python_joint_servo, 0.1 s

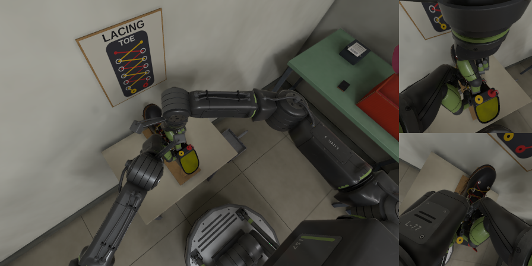R joints 89 7 -82 67 82 -97 70, 504 19 185, -54 7 -84, 82 -17 -55, 0, tips 18 37 106, 20 53 108, 7 44 66, -10 42 59, -21 41 53. L joints 74 37 -71 105 66 -69 73, 505 40 178, -20 -44 -88, -98 7 19, 6, tips 18 -32 106, 18 -62 108, 6 -44 74, -10 -40 66, -22 -39 59. Torso joints 231. Base. Camera 314 154 800, 27 -34 -90, -62 -78 11
right.servo_j([1.558, 0.114, -1.426, 1.172, 1.428, -1.702, 1.222])
right.gripper.move(0.000)
right.move_thumb(0.018, 0.037, 0.106)
right.move_index(0.020, 0.053, 0.108)
right.move_middle(0.007, 0.044, 0.066)
right.move_ring(-0.010, 0.042, 0.059)
right.move_little(-0.021, 0.041, 0.053)
left.servo_j([1.290, 0.648, -1.234, 1.826, 1.153, -1.202, 1.268])
left.gripper.move(0.006)
left.move_thumb(0.018, -0.032, 0.106)
left.move_index(0.018, -0.062, 0.108)
left.move_middle(0.006, -0.044, 0.074)
left.move_ring(-0.010, -0.040, 0.066)
left.move_little(-0.022, -0.039, 0.059)
torso.move(0.231)
base.move(0.000, 0.000, 0.000)

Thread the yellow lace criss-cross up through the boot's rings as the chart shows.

right.move_thumb(0.018, 0.040, 0.105)
right.move_index(0.020, 0.050, 0.106)
right.move_middle(0.007, 0.044, 0.067)
right.move_ring(-0.011, 0.042, 0.059)
right.move_little(-0.021, 0.041, 0.054)
left.servo_j([1.289, 0.649, -1.233, 1.827, 1.153, -1.200, 1.268])
left.gripper.move(0.000)
left.move_thumb(0.018, -0.037, 0.106)
left.move_index(0.019, -0.056, 0.107)
left.move_middle(0.006, -0.044, 0.073)
left.move_little(-0.021, -0.039, 0.059)
